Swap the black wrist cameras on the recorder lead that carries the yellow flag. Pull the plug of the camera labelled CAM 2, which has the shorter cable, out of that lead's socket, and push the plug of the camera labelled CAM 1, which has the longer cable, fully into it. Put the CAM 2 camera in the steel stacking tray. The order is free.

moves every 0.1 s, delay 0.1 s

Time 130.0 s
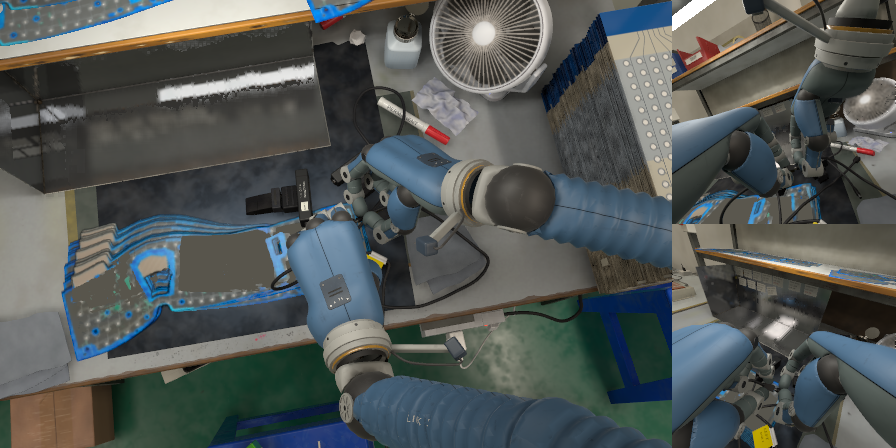C577 R514743313469592474456510589000t531562677i538586679m511572601r481569590e655674263 L505738306502586550543545422000t526440698i530409701m511428602r482431590e564605222

R498497497
R497497496
R496496495 Lt506469488
hold
Rt504520489i499482488
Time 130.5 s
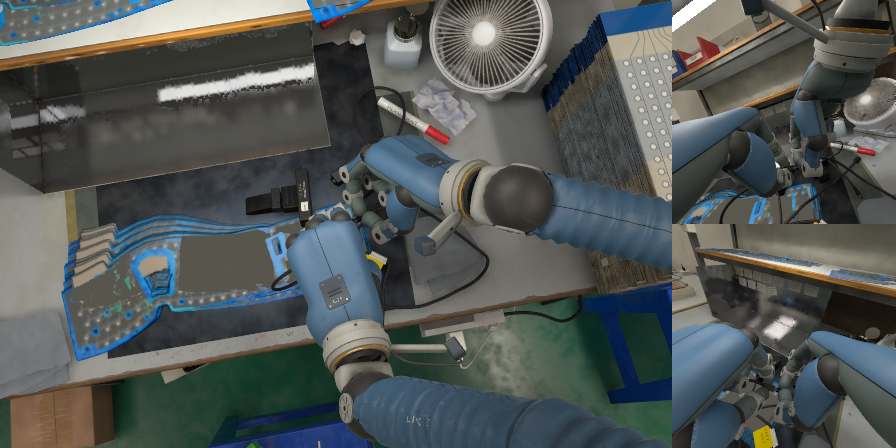C577 R513743313469592474457510589000t530562677i538586679m511572601r481569590e654674263 L504738306502586550543545422000t526440698i530409701m511428602r482431590e564605222

hold
hold
hold
hold
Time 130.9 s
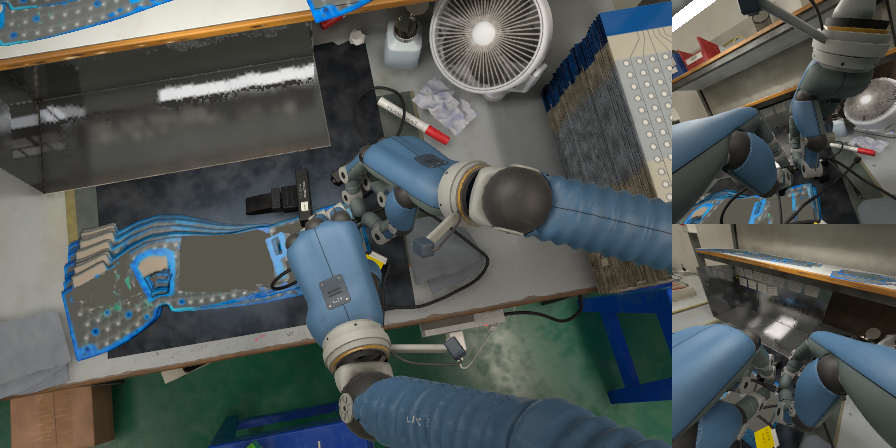C577 R513743313469592474457510589000t529562677i537586679m511572601r481569590e654674263 L504738306502586550543545422000t525440698i530409701m511428602r482431590e564605222

hold
hold
Rt507520489
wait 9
Rt508521489
hold
hold
Lt506469488i506534485
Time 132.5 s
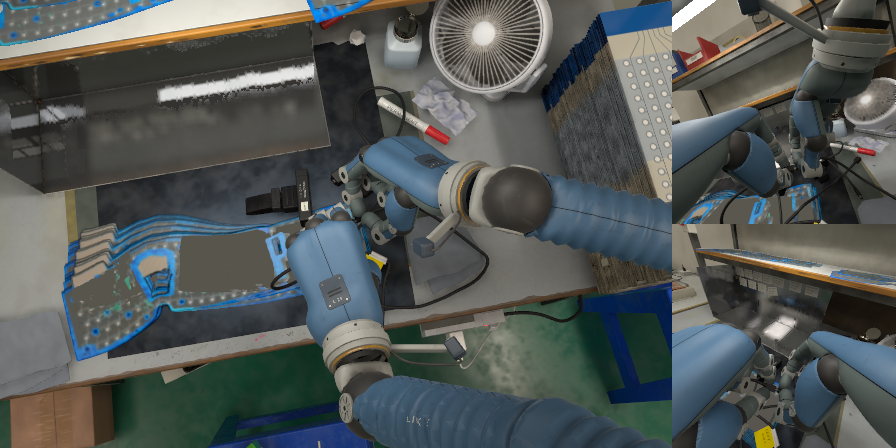C577 R513743313469592474456510589000t529562677i537586679m511572601r481569590e654674263 L504738306502586550543545422000t525440698i530409701m511428602r482431590e564605222

hold
hold
hold
hold
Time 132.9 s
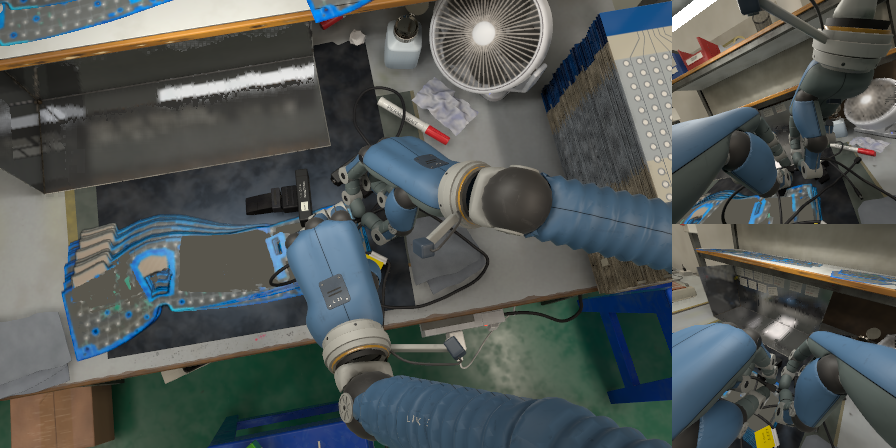C577 R513743312469592474456510589000t529562677i537586679m511572601r481569590e654674263 L504738306502586551543545422000t524440697i532409701m511428602r482431590e564605222

Rt509521489 L504500499501498500500
R499497498500500500500 L505500498502495499500
L505501497503492498500
L506501497503492497500t509470488i504534485
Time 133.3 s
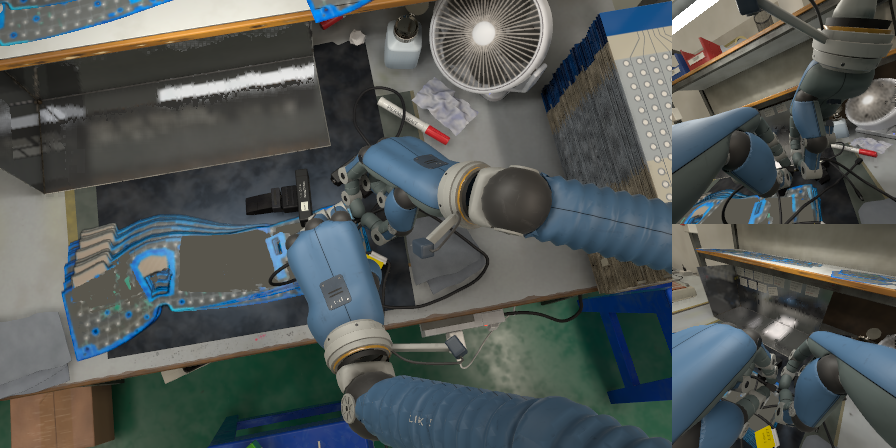C577 R513743312469592474456510589000t529562677i537586679m511572601r481569590e654674263 L504738306501586551545546423000t524439697i532409701m511428602r482431590e565605222

L506502496504492497500
L505502496503492498500
Le509510510
Rt510521488 L504500498501497499500
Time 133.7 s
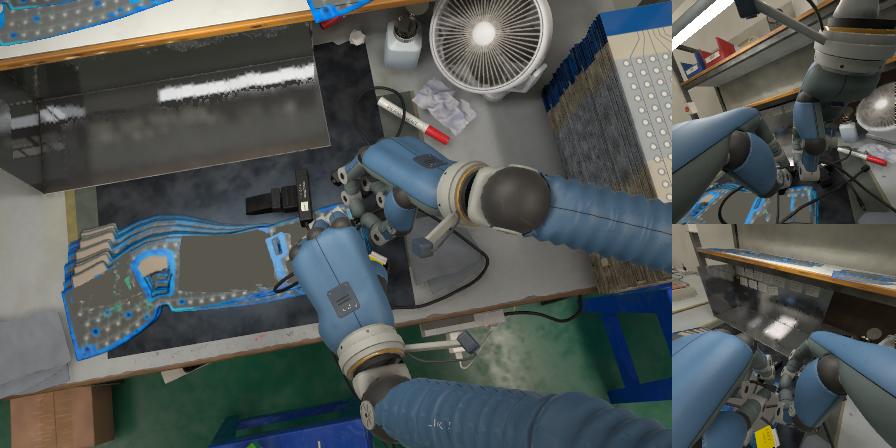C577 R513743312469592474456510589000t529562677i537586679m511572601r481569590e654674262 L505738305497583556555548431000t524440697i530409701m511428602r482431590e570607224

hold
hold
L503500499
hold
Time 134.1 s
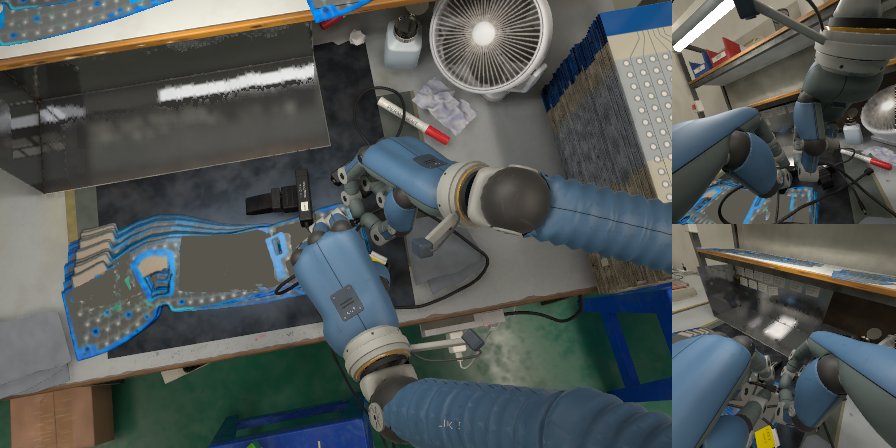C577 R513743312469592474456510589000t529562677i537586679m511572601r481569590e654674262 L505738305497583556556548433000t524440697i530409701m511428602r482431590e571607225

hold
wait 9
Lt510469488
hold
hold
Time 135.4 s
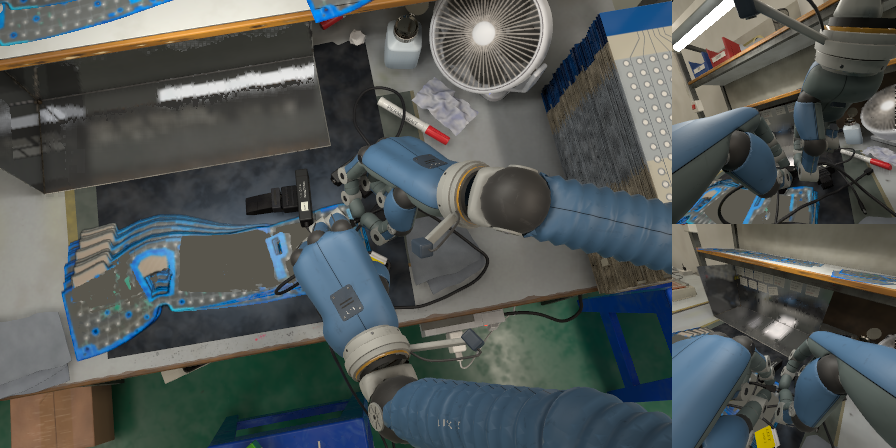C577 R513743312469592474456510589000t529562677i537586679m511572601r481569590e654674263 L505738305497583556556548432000t524440697i530409701m511428602r482431590e571607225

hold
hold
hold
hold
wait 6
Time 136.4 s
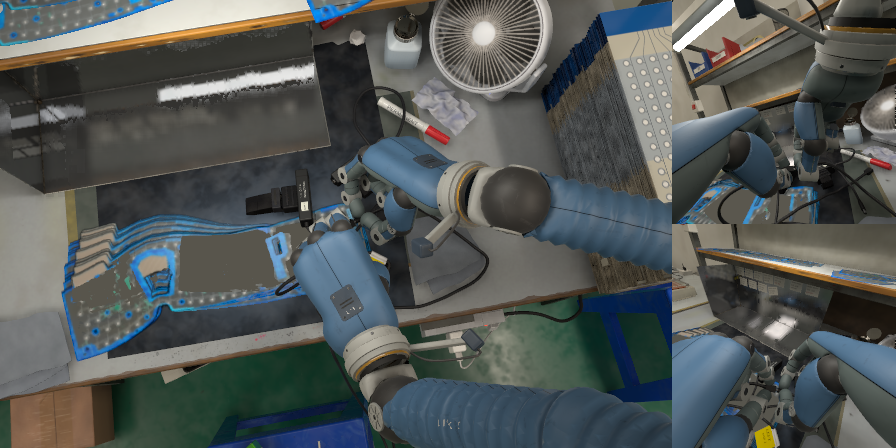C577 R513743312469592474456510589000t529562677i537586679m511572601r481569590e654674263 L505738305497583556556548432000t524440697i530409701m511428602r482431590e571607225

hold
hold
hold
hold
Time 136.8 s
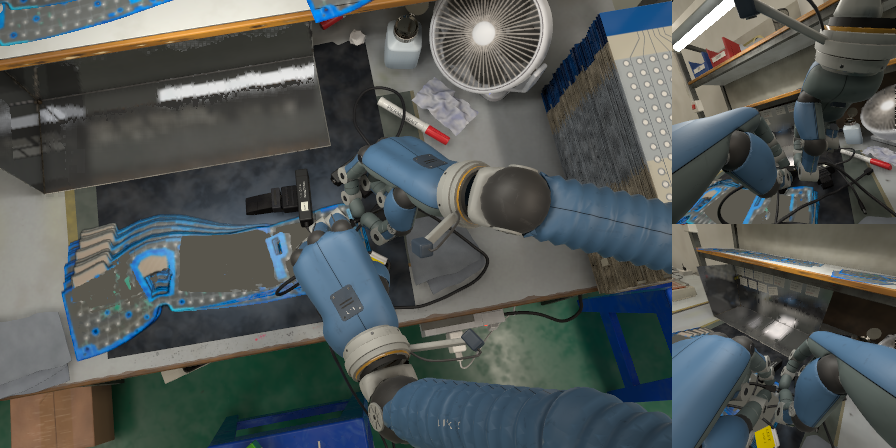C577 R513743312469592474456510589000t529562677i537586679m511572601r481569590e654674263 L505738305497583556556548432000t524440697i530409701m511428602r482431590e571607225

hold
hold
hold
hold
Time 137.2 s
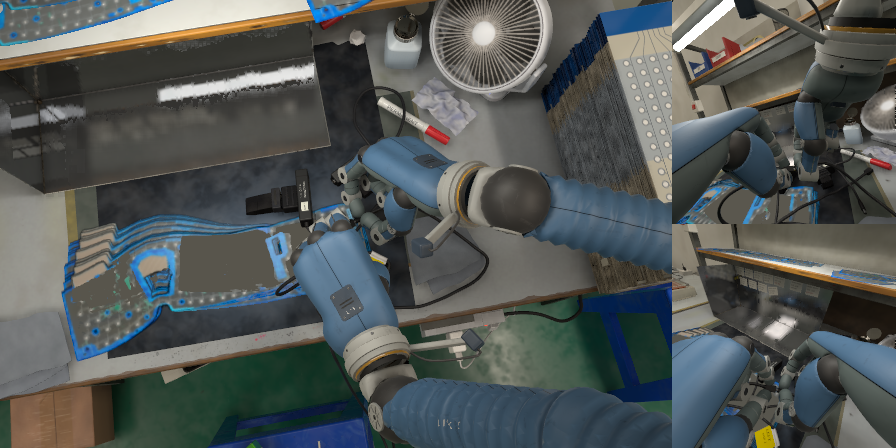C577 R513743312469592474456510589000t529562677i537586679m511572601r481569590e654674263 L505738305497583556556548432000t525440697i530409701m511428602r482431590e571607225

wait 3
L503500500498503501500
L502500501498505501500
R498496496 L502500501498505501500
R497496495
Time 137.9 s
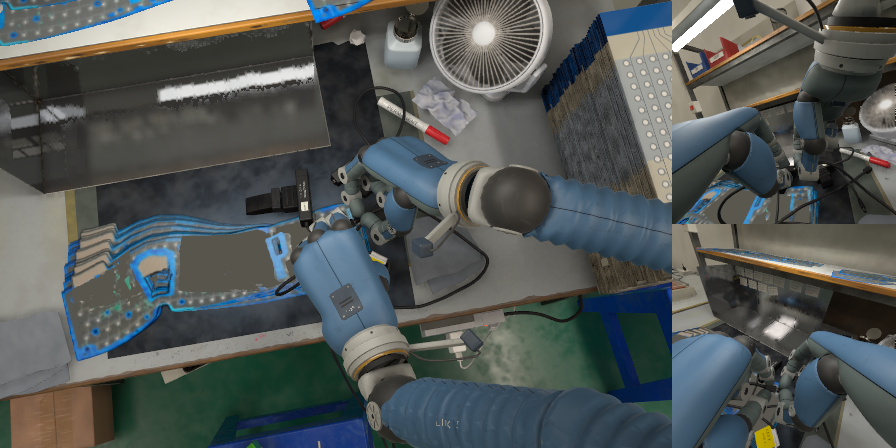C577 R513743312469592474456510589000t529562677i537586679m511572601r481569590e654674263 L505738305497583555554548431000t525440697i530409701m511428602r482431590e570607224

R496495495 L503500499499502500500
R496495495
hold
L505500500
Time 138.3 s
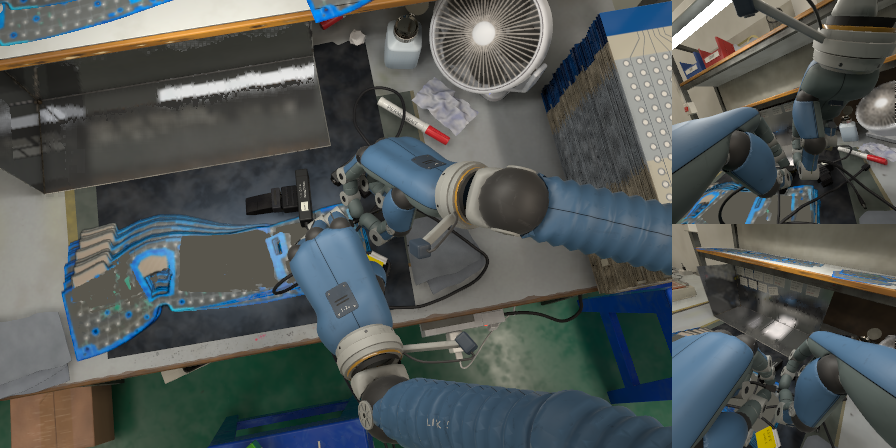C577 R512743312469592474456510589000t529562677i537586679m511572601r481569590e653674262 L504738305498584554552547429000t524440697i530409701m511428602r482431590e568607224

hold
hold
L506501501
L508501502
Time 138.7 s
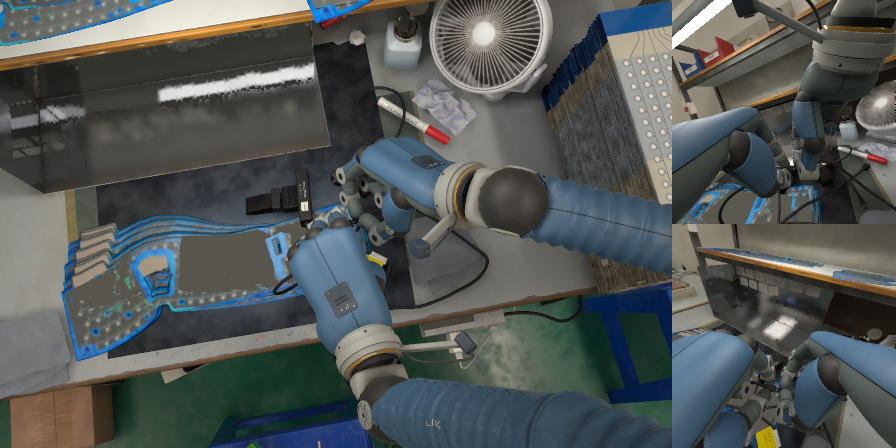C577 R512743312469592474456510589000t529562677i537586679m511572601r481569590e653674262 L504738305498584554552547429000t524440697i530409701m511428602r482431590e568607224

L509501502
L510501502
L509501502
hold
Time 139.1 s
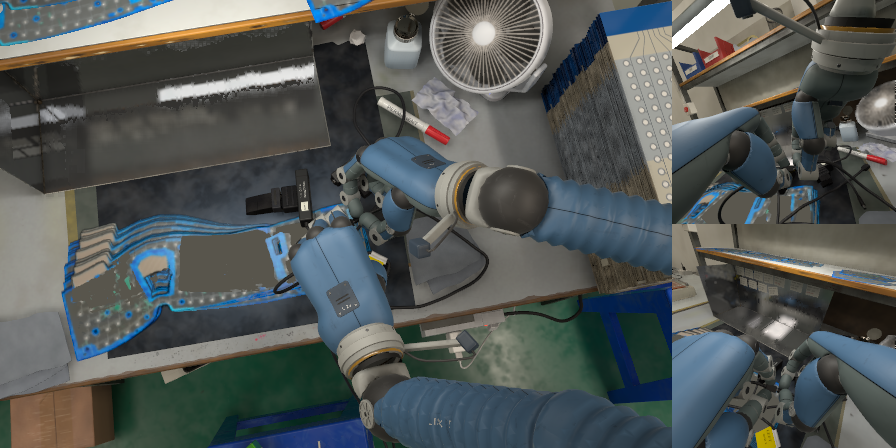C577 R512743312469592474457510589000t529562677i537586679m511572601r481569590e653674262 L505738306498584554552547429000t524440697i530409701m511428602r482431590e569607224

hold
Lt511470489
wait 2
L508502501
L509502502
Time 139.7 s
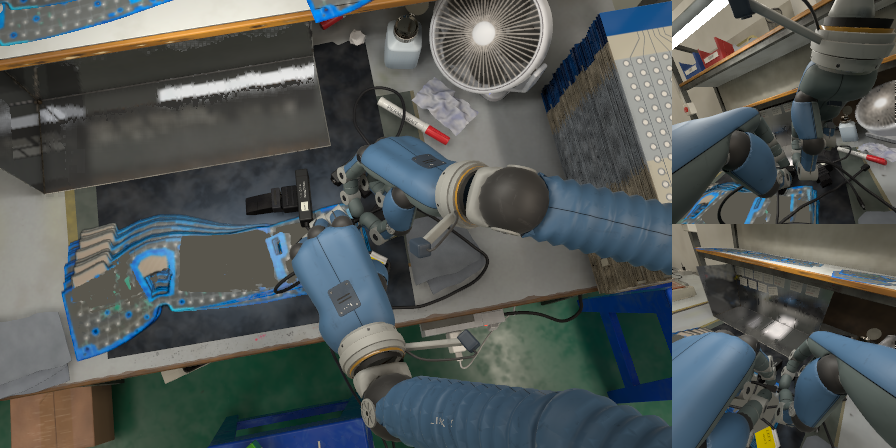C577 R513743313469592474457510589000t529562677i537586679m511572601r481569590e653674262 L505738306498584554552547429000t524439697i530409701m511428602r482431590e569607224

L511503503
L510502503
L510502503
Rt503520490i500482489 L509501502t506470488
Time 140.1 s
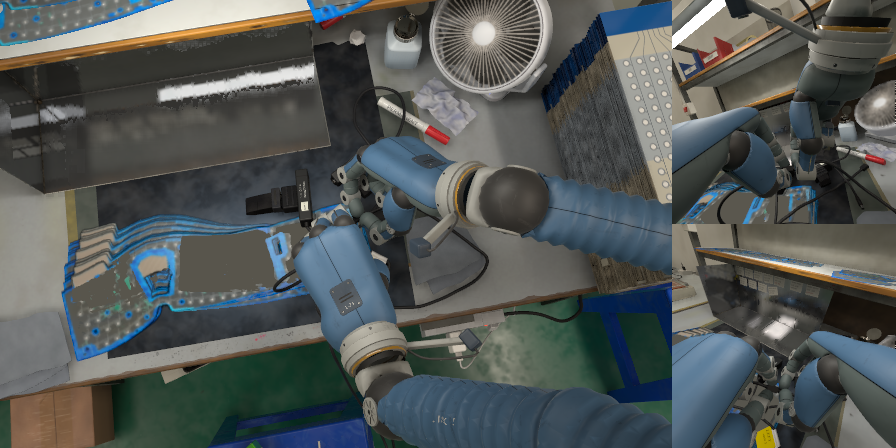C577 R513743313469592474457510589000t529562677i537586679m511572601r481569590e653674262 L506739306498584554552547429000t524439697i530409701m511428602r482431590e570607224

hold
hold
hold
hold
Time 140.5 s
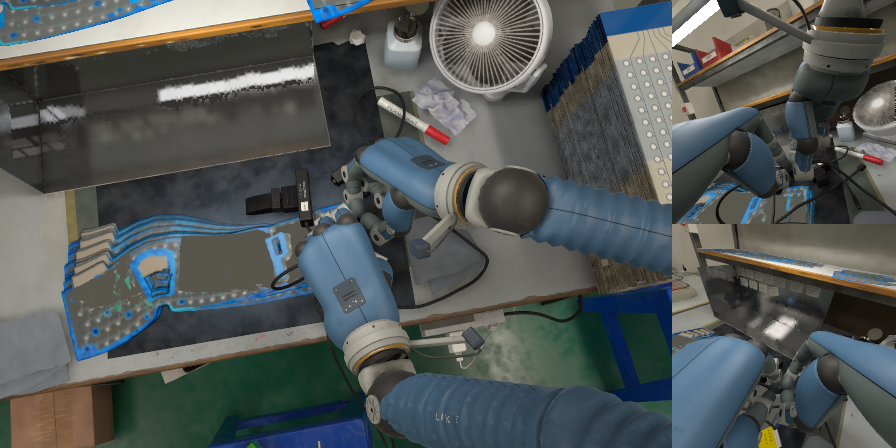C577 R512743312469592474456510589000t525562677i533586680m511572601r481569590e653674262 L507739307498584554552547429000t520439696i530409701m511428602r482431590e570607224

Lt511471489
hold
R500496497
R502497498
R503497499
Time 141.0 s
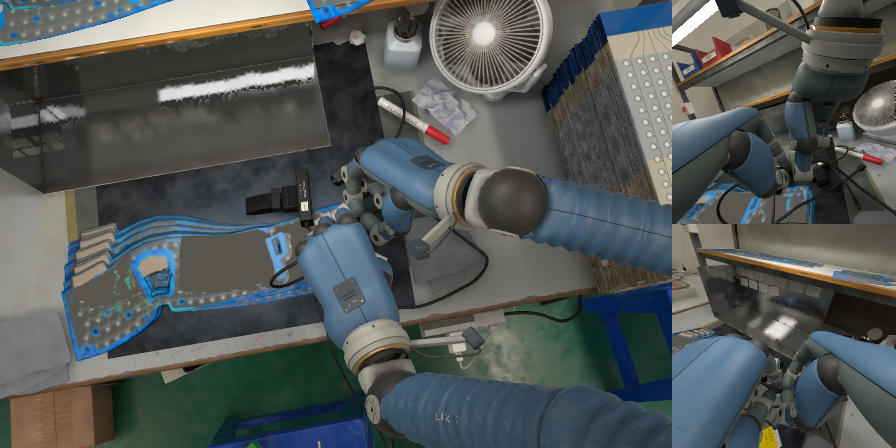C577 R512743312469592474457510589000t526562677i533586680m511572601r481569590e653674262 L507739307498584554552547429000t519438696i530409701m511428602r482431590e570607224

R504498500 Lt512471489
R505498501
R506499502 L503500499500500500500
hold
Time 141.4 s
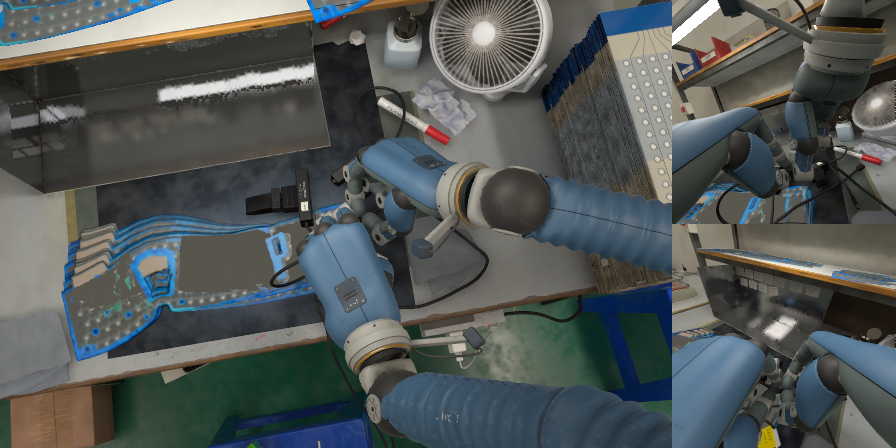C577 R513743312469592474456510589000t526562677i533586680m511572601r481569590e654674263 L507739307499584554552547428000t520439696i530409701m511428602r482431590e570607224

hold
Lt512470489
R503497500
hold
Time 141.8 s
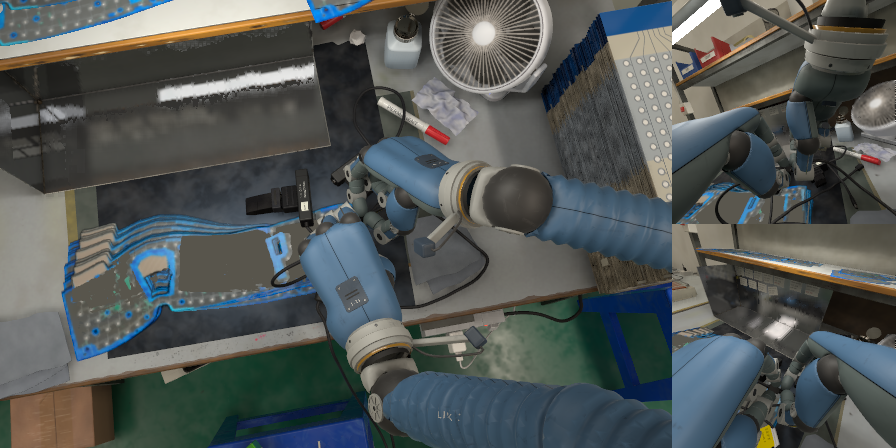C577 R513743312469591474456510589000t526562677i533586680m511572601r481569590e654674263 L508739307499584554552547429000t521439697i530409701m511428602r482431590e571608225

L500498498
hold
R501497500 L500499498501497500500
R500497499 L501499497502495499500
R499496498i504481487 L502499496503492498500
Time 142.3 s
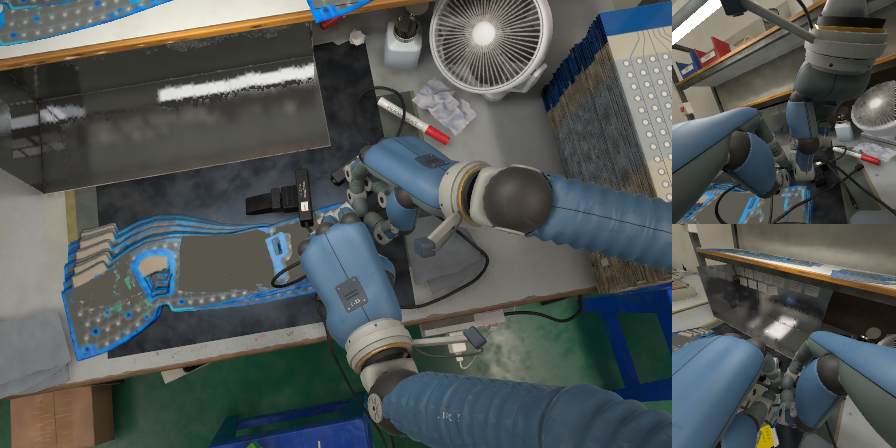C577 R513743312469592474456510589000t526562677i533586680m511572601r481569590e654674263 L508739307498584555553547430000t521439697i530409701m511428602r482431590e572608225

R498496497 L503499496503492498500
R497495496 L503500497
R496496495
R496496496 L505501500t513470489i506533486
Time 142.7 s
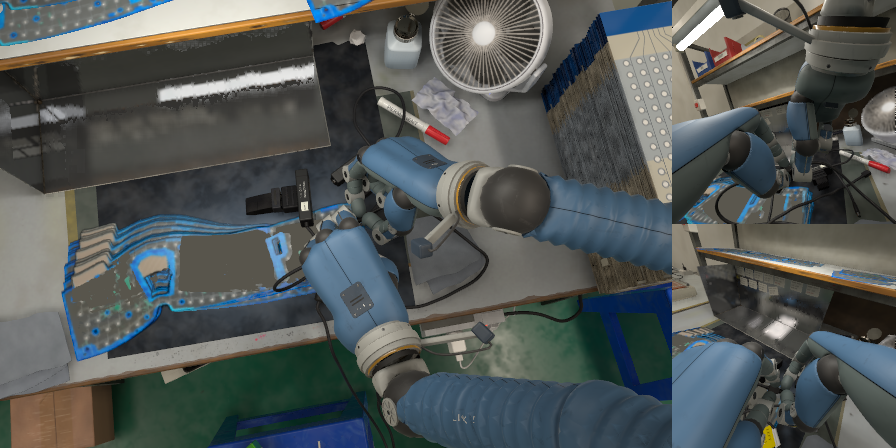C577 R513743312469592474456511589000t526562677i534586679m511572601r481569590e653674262 L507739307495582557559549436000t521439697i530409701m511428602r482431590e575609226

R496496496 L506501501
hold
hold
L507500501500501500500i503535485
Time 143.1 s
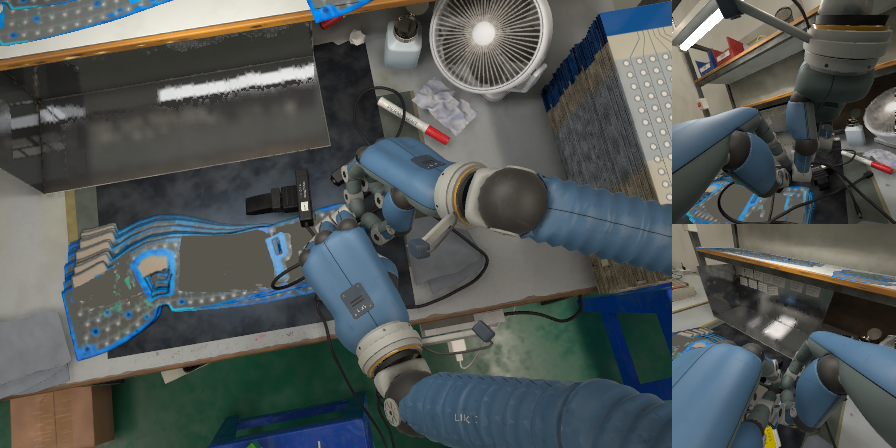C577 R512743312469592474457511589000t526562677i534586679m511572601r481569590e653674262 L507739307495582557560549436000t521437696i533409701m511428602r482431590e575609226

hold
hold
Lt515471489i505534485
hold
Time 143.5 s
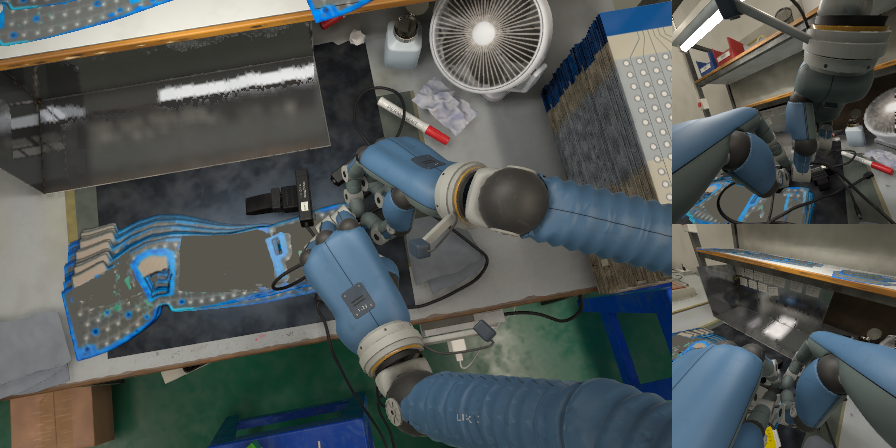C577 R512743312469592474457510589000t526562677i534586679m511572601r481569590e653674262 L507739307494582557560549436000t521438696i531409701m511428602r482431590e575609226

R498496496
R500497497 L504500500
R502497498 L503499499
R503498498 L502499498
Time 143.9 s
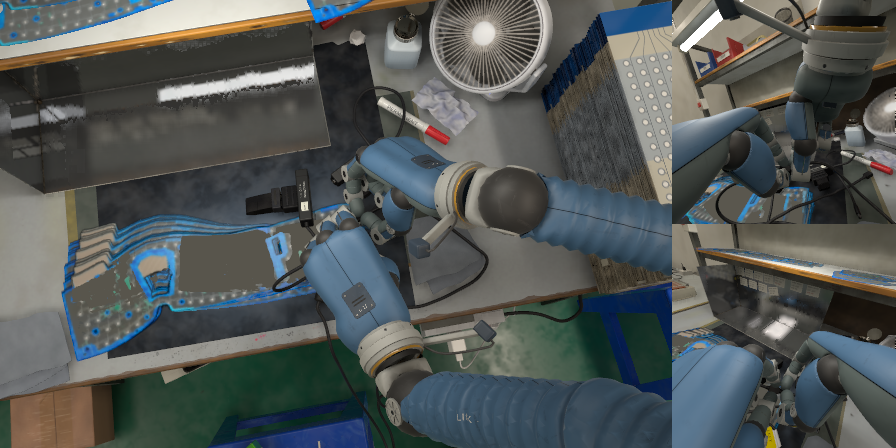C577 R512743312469592474456510589000t526562676i534586680m511572601r481569590e653674262 L507739307495582557560549436000t522438697i529408701m511428602r482431590e575609226

R504498499
R505498500 L501499498
hold
hold
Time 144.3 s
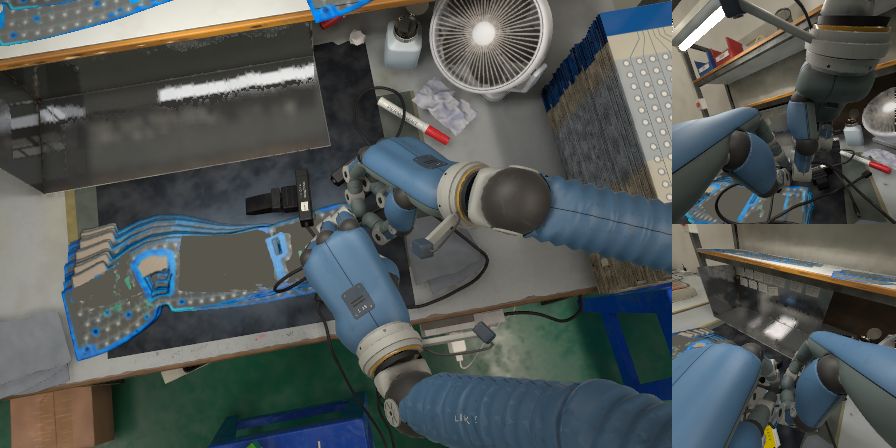C577 R513743312469592474456510589000t526562677i534586679m511572601r481569590e654674263 L508739307495582557559549436000t523439697i529409701m511428602r482431590e575609226

R503498500 L500498498
hold
hold
Lt505484495i503517494
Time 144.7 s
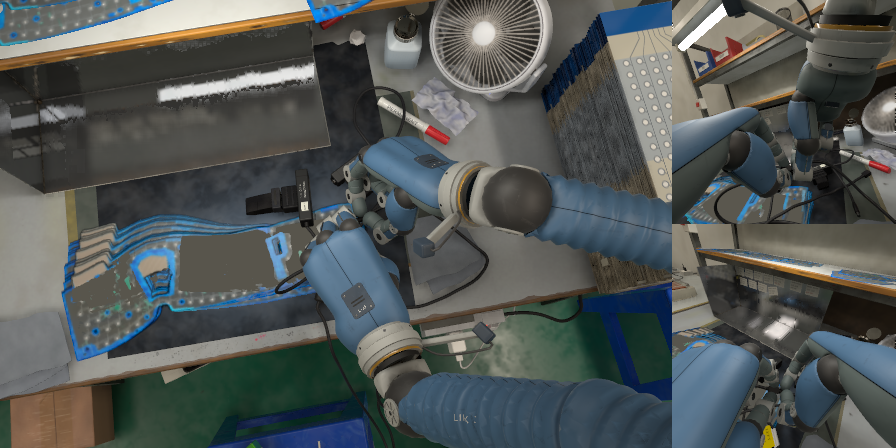C577 R513743312469592474456510589000t526562677i534586679m511572601r481569590e654674263 L508739307495582557559549436000t525439697i530409701m511428602r482431590e574609226

Lt499500500i500501500
Lt500501500i500499500
Lt500502500i499498500
Lt501503499i500497499
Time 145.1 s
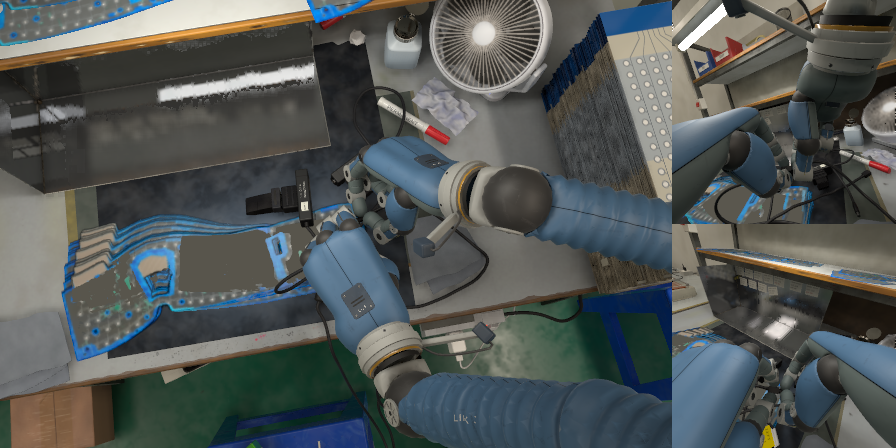C577 R513743313469592474456510589000t526562677i534586679m511572601r481569590e654674263 L508739307495582557559549436000t524441698i529407701m511428602r482431590e574609226

Lt501508500i499493499m500500503r500502504
Rt505515493i503483489r500501499 Lt501509500i499491499m500499507r500503509
Rt504511495i502487492m500501498r500501498 Lm500501506r500504510
Rt505510496i502490495m500501499 Lt501503501i500498500m500502511r500501509
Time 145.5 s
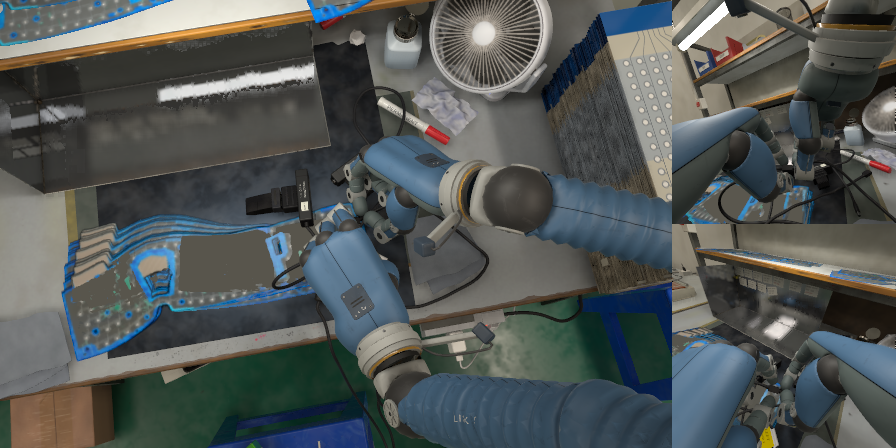C577 R514743313469592474456510589000t526562677i533586679m511572601r481569590e654674263 L507740306495582557559548436008t525448697i529400700m511428605r482433595e574609226

Li500501500m499500507r500501507
R507499501t504510495m500500501r500500501 L500493497i500502500m499498506r500500505
R517501505 L499485492m500500504
R531502507t504512495i502489494 L497475487m500500503e499486486
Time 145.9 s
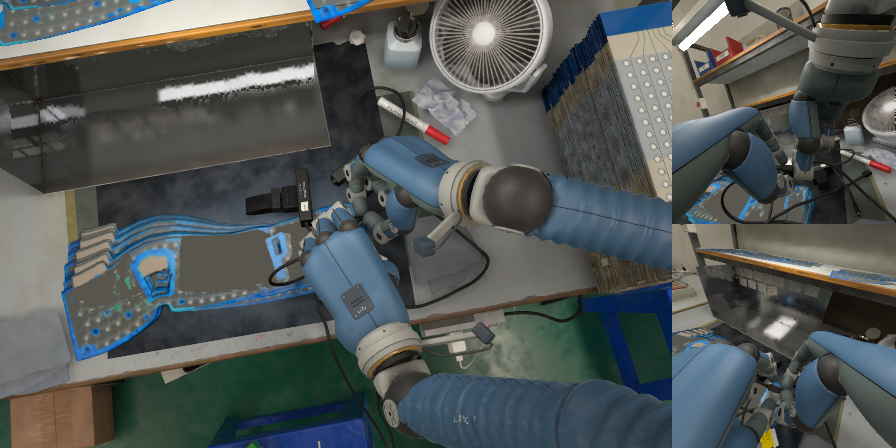C577 R514743313469592474456510589000t527562677i534586680m511573600r481570588e655674263 L507739306495582557559548436012t526451698i529398700m511429615r482435605e574609226

R544501502t504514494i502487493m500499501 L495467484m500501502e499480479
R552499495t504515493i502485492 L494469489499501498500t501508500i499492500m500501502
R555498489t504513494i502487493 L491476500497504494500t501517500i498484500m500501502
R551498488t505516492i503485491 L488488513495506489500t500523500i498477500
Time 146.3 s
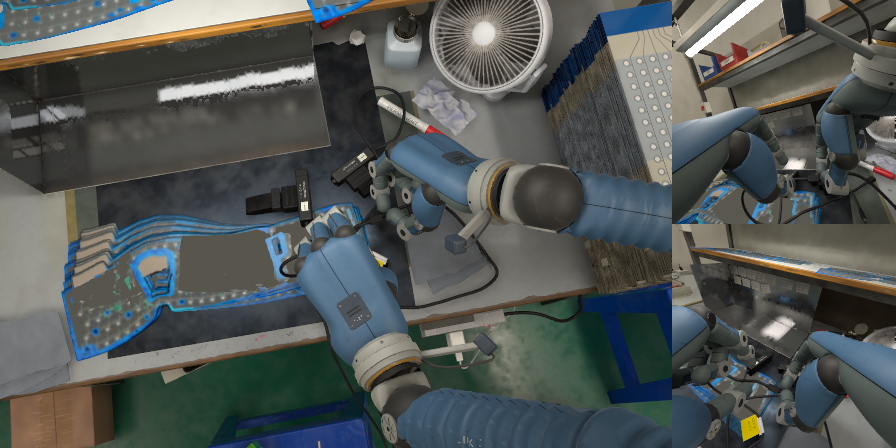C577 R525744314468592476457509590000t527562677i533586680m511572601r481570589e669671270 L506731302495582557559548436014t526453698i528397700m511430618r482435606e575602219

R541499490t505518491i503483490e536501513 L485497525494508485500t500520500i499480500
R528499492t506519490i504481489 L484503532493509483500
Rt506521489i505480487 L485505536493510482500e412507482
R507498497 L487506535493509483500e416516484
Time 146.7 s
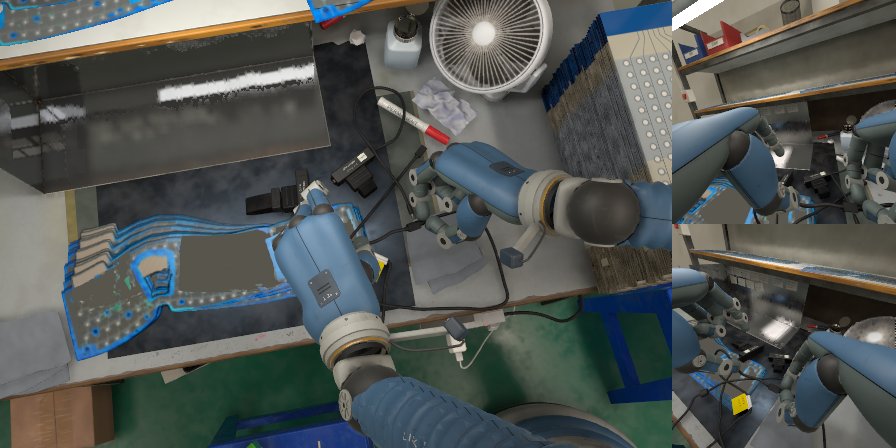C577 R540744311467592476457508590000t527562677i533586680m511572601r481570589e687668276 L502730310516585549560531426051t527478698i527372700m511430619r482435606e546596207

L492508532493507486500e421523487
L498513529493503491500t500501499e443526498
L505519528493499497500e478524518
Rt505518491i504483490m500501499 L513524527492496501500t500500499e512522537
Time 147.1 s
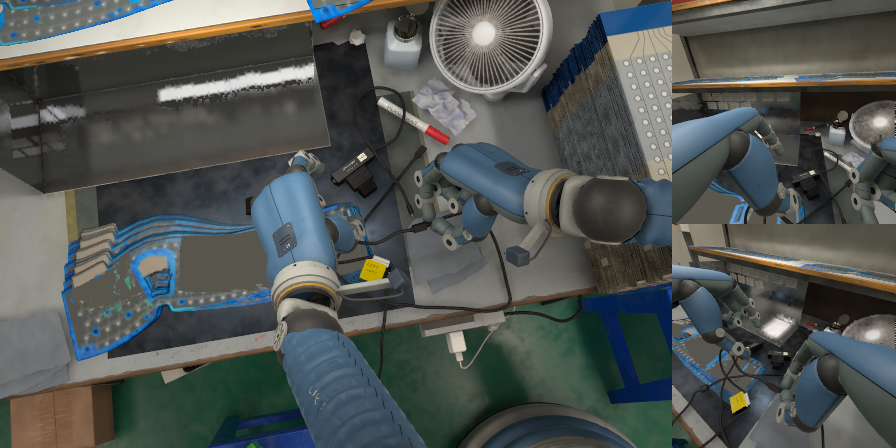C577 R541744310469592475457510590000t527562677i533586680m511572601r481570589e687668276 L500735321534586538557513419053t527479698i527371700m511430619r482435606e524602202

Rt505514493i503487492r500500499 L519528526491495504500
Rt504512495i502489494 L520527523491495504500t500500501
Rt502510495i498490494 L517524518493496504500
Rt503512494i500488493m500500501r500500501 L512517512496497503500
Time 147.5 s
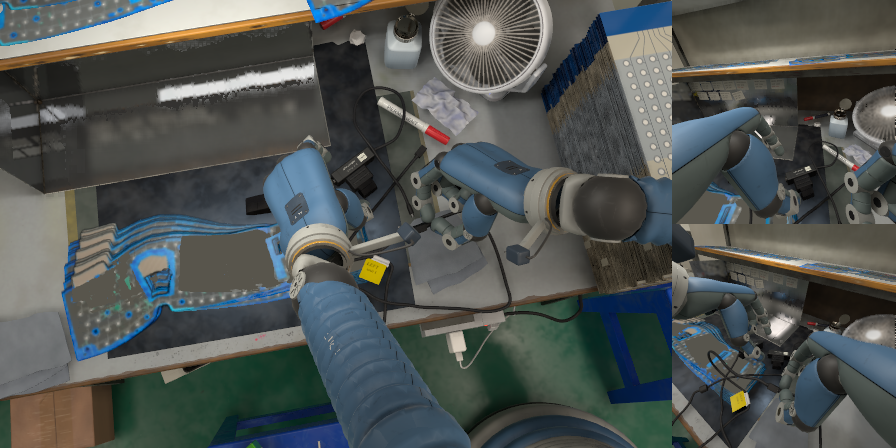C577 R542744310469592474456510589000t528563677i535586680m511573600r481570589e686668276 L504743328531590530559506420053t527479698i527371700m511430619r482435606e530606211

Rt504510495i501489494 L508509506498498502500
Rt504511495 L505502502
hold
hold
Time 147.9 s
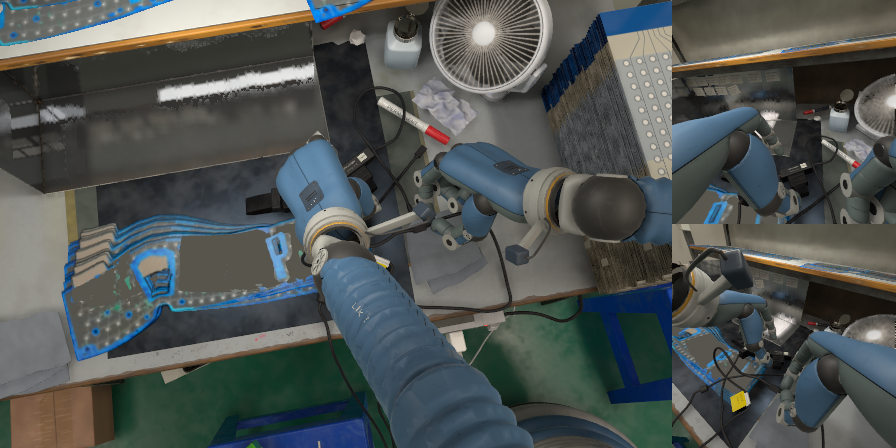C577 R541744310469592474456510589000t527562677i533586680m511573601r481570590e686668276 L507748331528592527562504421053t526480698i527371700m511430619r482435606e536608217

hold
Rr500499500
L502500499
L504506502t500496499i500504499m500500499r500500499
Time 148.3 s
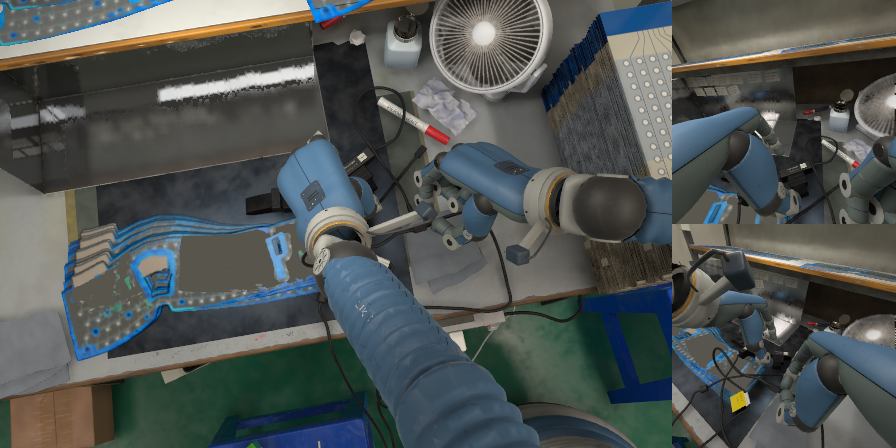C577 R541744310469592474456510589000t527562677i534586680m511573601r481569590e686668276 L507748331528592527562505421053t526480698i527371700m511430619r482435606e537608217

L506514506t500498500i500502500m500500501r500500501
L509522510501499500500t500494500i500506500m500500499r500500499
Rt504512495 L510526512t499500500i500499500m500500501r500500501
Rt504511495 L510525510t500501500
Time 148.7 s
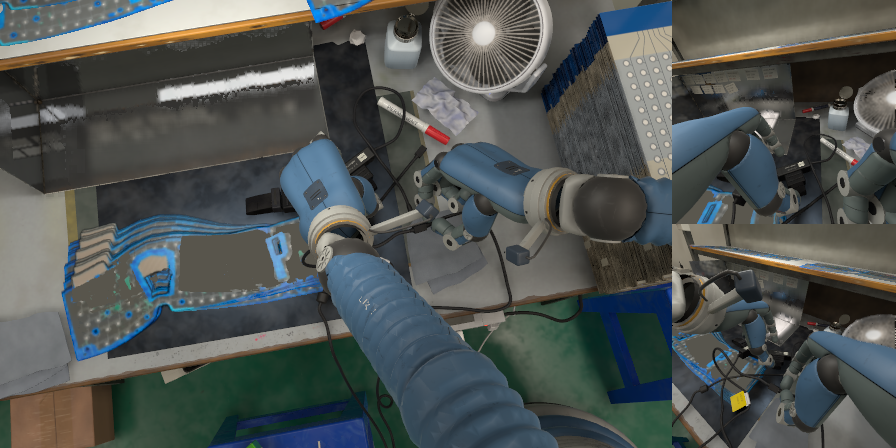C577 R541744310469592474457510589000t527562677i534586680m511573601r481569590e686668276 L508752333528592527562504421048t527476698i527374700m511430619r482435606e538611221

Rt504512495 L509522509
Rt504511495 L508519506
L507516505
L505510503
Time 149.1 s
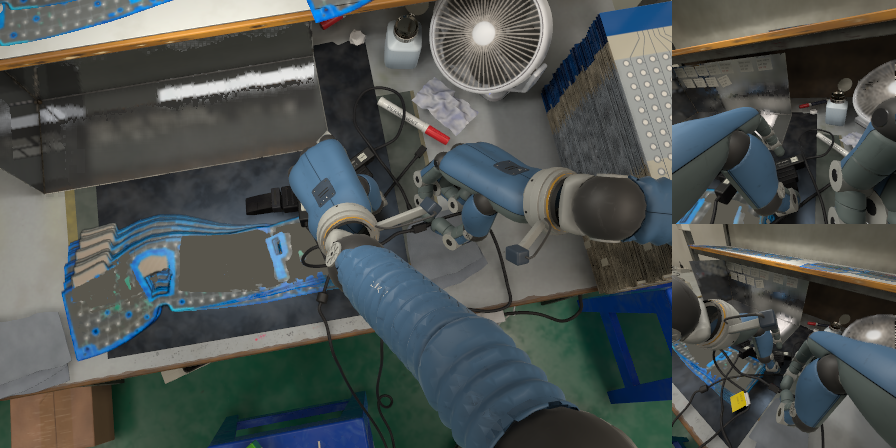C577 R541744310469592474456510589000t527562677i534586680m511573601r481569590e686668276 L511761336528592528562505422050t526477698i527373699m511430620r482435607e543618229

hold
Lt501495500i500504500
Lt501494500
Lt500494500i499505500
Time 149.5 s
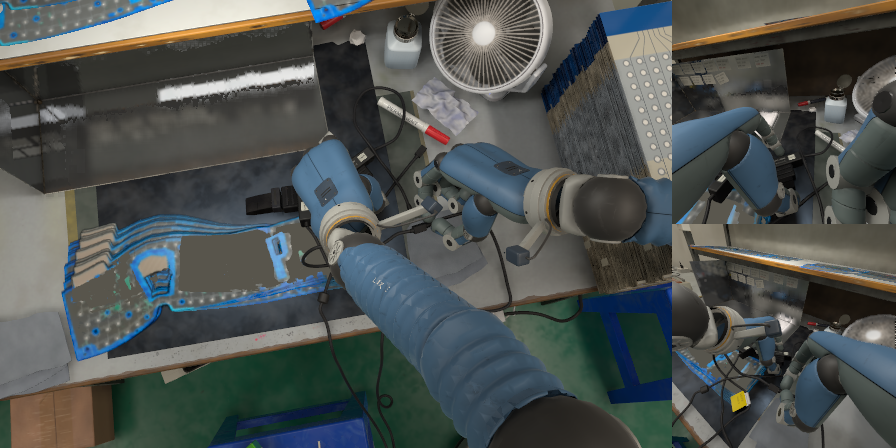C577 R541744310469592474456510589000t527562677i534586680m511573601r481569590e686668276 L512763337529592527562504422049t526477698i527375699m511430620r482435607e543620230

Lt500494500i499504500
Li500504500
Lt501494500i501505500
Lt501493500
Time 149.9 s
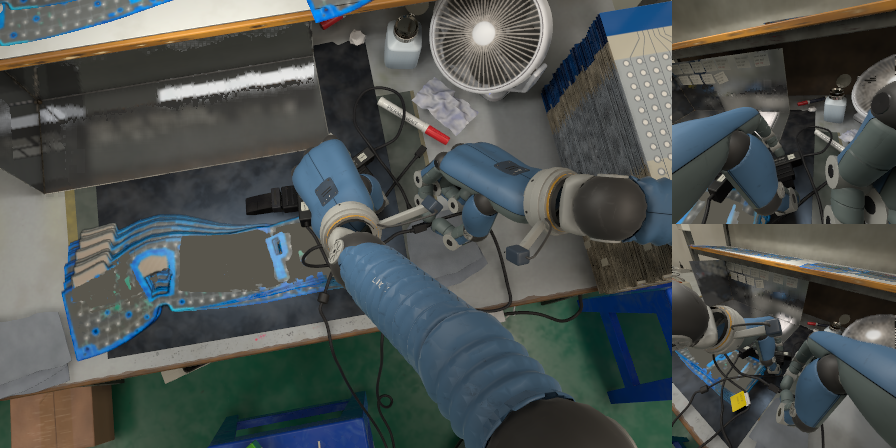C577 R541744310469592474456510589000t527562677i534586680m511573601r481569590e686668276 L512763337529592527562504422045t525476698i526379699m511430620r482435607e543620230

Lt501492500i500499500
Lt501493499i500503500m500500499
Lt502487498i501510499m500500496r500500496
Lt502481497i502516498m500501495r500500495
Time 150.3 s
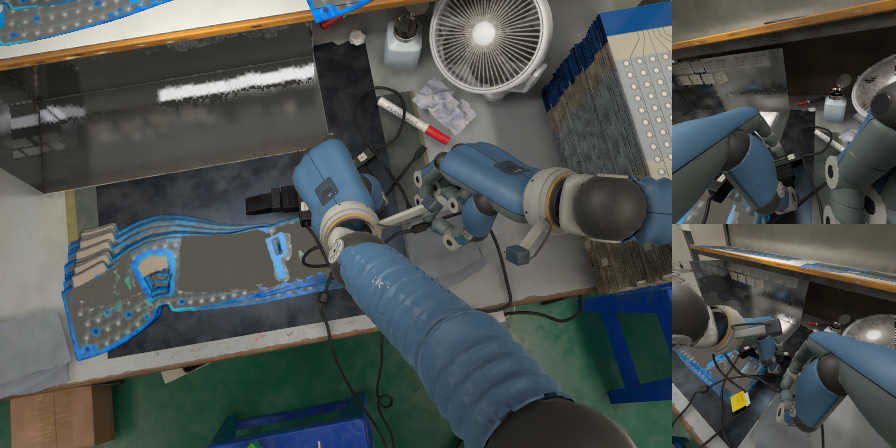C577 R541744310469592474456510589000t527562677i534586680m511573601r481569590e686668276 L512763337529592527562504422043t526475698i527380700m511430619r482435606e543620230

L501501500t502479497i502517497m500501495r500500495
Lm500500495r500500495
Lt501479498m500500495r500500495
Li502516498m500500495r500499495
